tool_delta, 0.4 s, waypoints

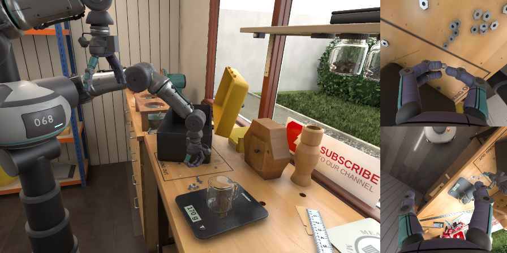R -183 105 510, 0 100 0, 46 0 89, 83, tips 0 -50 96, 8 49 97, -8 49 97. L 25 429 705, 0 100 0, -77 0 -64, 4, tips 0 8 84, 8 -7 85, -8 -6 84. Camera 462, 1 37 93, 100 -3 0

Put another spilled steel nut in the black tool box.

R500500500 L462489411500500500497t500498499i500501499m500500500
